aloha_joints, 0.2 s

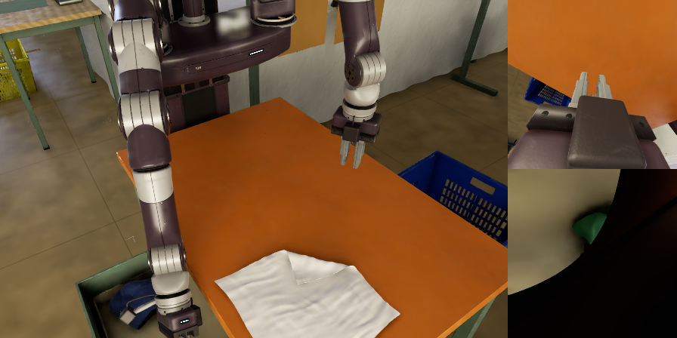R joints 21 103 7 45 -1 -16 -112, 604 -400 703, 61 -23 -76, 79 11 60, 3. L joints -10 49 14 91 0 26 -50, 483 112 921, 0 0 -100, -86 -50 0, 20. Torso joints 805. Base. Camera 992 -461 1481, -67 41 -62, 54 84 -3
[-0.177, 0.856, 0.246, 1.582, 0.004, 0.458, -0.871, 0.21, 0.372, 1.792, 0.130, 0.790, -0.014, -0.281, -1.955, 0.03, 0.805, 0.000, 0.000, 0.000]

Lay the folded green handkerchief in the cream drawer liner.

[-0.177, 0.856, 0.246, 1.582, 0.004, 0.458, -0.871, 0.21, 0.372, 1.790, 0.131, 0.793, -0.015, -0.280, -1.954, 0.34, 0.805, 0.000, 0.000, 0.000]
